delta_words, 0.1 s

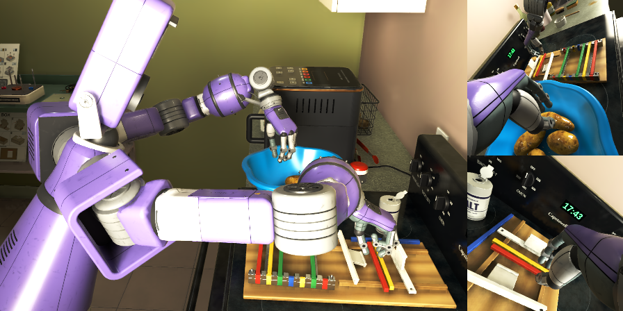R 316 611 827, 5 100 -1, 100 -5 -7, 16, tips 15 31 125, 24 63 126, 6 63 126, -10 41 66. L 128 522 1154, 0 100 0, -57 0 82, 17, tips 15 -31 125, 24 -63 126, 6 -63 126, -10 -40 66. Base. Camera 693, 0 41 91, 100 0 0

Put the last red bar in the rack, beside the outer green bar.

R right 17 down 24 near 2 tipaway 0 open 1t500500500m500500500r500500499 L right 0 open 1t500500500i500500500m500500500r500500500 B500500500
